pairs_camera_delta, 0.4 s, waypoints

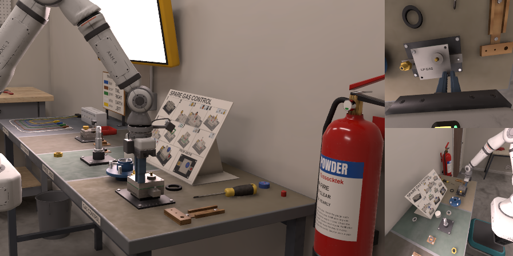R -147 141 1348, -2 98 19, 48 17 -86, 7. Camera 465, 3 -98 -18

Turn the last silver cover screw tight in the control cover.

position x=+0 y=+0 z=-1 rotation rx=+1.2 ry=-54.1 rz=-9.9 grip=+15
